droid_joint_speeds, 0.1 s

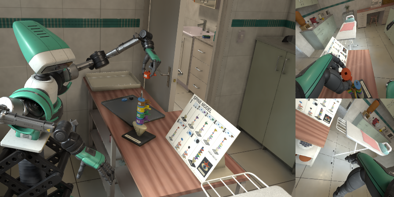R joints 54 133 -50 126 114 -39 2, 370 -456 227, 0 0 -100, 100 0 0, 96, tips 15 -12 123, 21 106 124, 4 106 125, -13 107 122, -28 104 102. L joints 109 46 -62 67 112 -93 -4, 561 209 399, -25 -27 -93, -74 67 0, 24, tips 15 -20 124, 15 -73 125, 7 -45 63, -10 -43 56, -22 -42 51. Torso joints 210. Base. Camera 495 -1348 958, 5 91 -41, 100 -2 7

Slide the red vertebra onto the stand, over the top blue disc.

[0.00, 0.00, 0.00, 0.00, 0.00, 0.00, 0.00, 0.00, 0.000, 0.000, 0.000, 0.000, 0.000, 0.000, 0.000, 0.000, 0.000, 0.000, 0.000, 0.000, 0.000, 0.000, 0.000, -0.33, 0.19, 0.03, 0.31, 0.02, 0.23, -0.03, 0.91, 0.000, 0.000, 0.000, 0.000, 0.000, 0.000, 0.000, 0.000, 0.000, 0.000, 0.000, 0.000, 0.000, 0.000, 0.000, 0.000, 0.000, 0.000, 0.00]
